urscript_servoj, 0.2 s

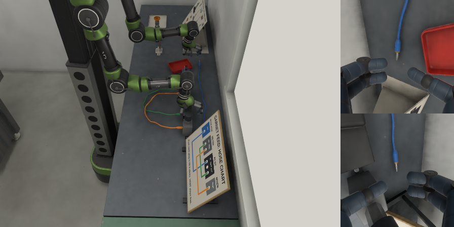R joints -5 3 95 -6 -105 3, 547 -206 100, 55 -8 -83, 83 9 55, 28, tips 0 -23 130, 12 22 131, -12 22 131. L joints 11 3 94 -12 -110 -5, 506 349 95, 41 23 -88, -90 -5 -44, 28, tips 0 23 129, 12 -22 130, -12 -22 131. Torso joints 796. Base. Camera 518 -1196 1236, -8 65 -75, 99 12 1
servoj([-0.0952, 0.0535, 1.6549, -0.1080, -1.8272, 0.0497]) # right
rq_move(199) # right
set_thumb([0.000, -0.023, 0.130]) # right
set_index([0.012, 0.022, 0.131]) # right
set_middle([-0.012, 0.022, 0.131]) # right
servoj([0.2004, 0.0561, 1.6473, -0.2058, -1.9283, -0.0794]) # left
rq_move(198) # left
set_thumb([0.000, 0.023, 0.129]) # left
set_index([0.012, -0.022, 0.130]) # left
set_middle([-0.012, -0.022, 0.131]) # left
set_torso([0.796])
set_base([0.000, 0.000, 0.0000])

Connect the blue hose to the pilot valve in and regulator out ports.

servoj([-0.1165, 0.1517, 1.4517, -0.1315, -1.7871, 0.1015]) # right
servoj([0.1897, 0.2224, 1.3492, -0.2247, -1.9586, -0.0581]) # left
rq_move(199) # left
set_middle([-0.012, -0.022, 0.130]) # left
set_base([0.000, 0.000, 0.0002])
